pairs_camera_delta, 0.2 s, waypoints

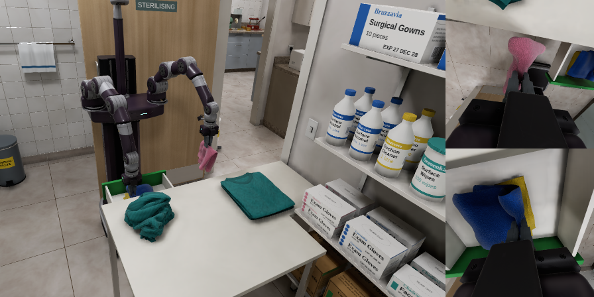R -492 240 1668, -11 87 49, -84 18 -51, 8. L -85 -21 1745, -11 87 49, -86 16 -48, 11. Base. Camera 1815, 10 -87 -48

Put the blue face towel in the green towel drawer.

R: position x=-16 y=+12 z=-5 rotation rx=-0.4 ry=+1.6 rz=+0.7 grip=-8 | L: position x=+0 y=+0 z=+0 rotation rx=-0.3 ry=-0.1 rz=-0.3 grip=-10 | base forward=+0 left=+0 turn_left=+0.0
